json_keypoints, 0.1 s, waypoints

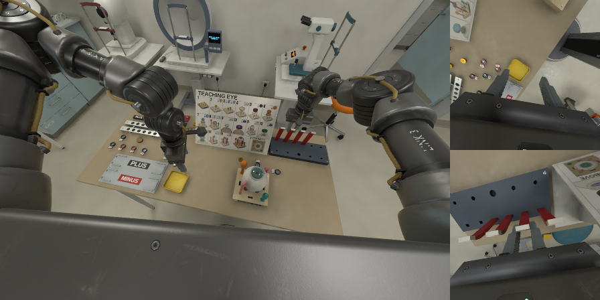R 665 -307 977, 0 0 -100, 13 99 0, 22. L 378 175 1098, -1 0 -100, -99 -15 1, 63. Base. Camera 121 5 1581, 54 4 -84, 7 -100 0
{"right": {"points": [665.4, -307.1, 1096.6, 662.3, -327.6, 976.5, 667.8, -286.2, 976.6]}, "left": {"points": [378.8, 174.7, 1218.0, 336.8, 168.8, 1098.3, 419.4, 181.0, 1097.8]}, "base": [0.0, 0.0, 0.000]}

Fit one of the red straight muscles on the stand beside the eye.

{"right": {"points": [664.8, -306.4, 1097.1, 662.6, -321.8, 977.2, 667.0, -291.4, 977.1]}, "left": {"points": [380.2, 175.4, 1217.4, 336.0, 169.2, 1098.3, 419.2, 181.3, 1096.5]}, "base": [0.0, 0.0, -0.001]}
